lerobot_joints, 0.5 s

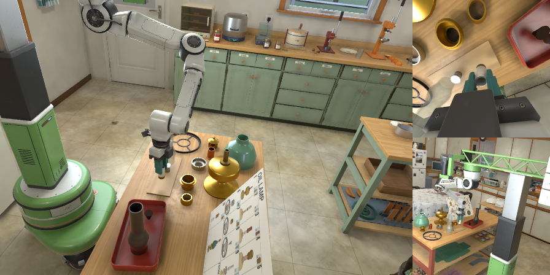R joints -2 80 127 94 -75 -55 -77, 618 -273 105, 0 0 -100, -40 -92 0, 26. Torso joints 611. Base. Camera 782 -1097 840, 0 83 -56, 99 6 9
{"j1.pos": -2.0, "j2.pos": 80.1, "j3.pos": 126.6, "j4.pos": 94.3, "j5.pos": -74.6, "j6.pos": -54.9, "j7.pos": -77.1, "grip.pos": 28, "t1.pos": 610.6, "forward.pos": 0.0, "left.pos": 0.0, "turn_left.pos": 0.0}

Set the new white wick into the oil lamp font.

{"j1.pos": -8.3, "j2.pos": 89.5, "j3.pos": 120.8, "j4.pos": 94.9, "j5.pos": -86.6, "j6.pos": -59.4, "j7.pos": -64.2, "grip.pos": 21, "t1.pos": 609.7, "forward.pos": 0.1, "left.pos": 0.1, "turn_left.pos": 0.0}
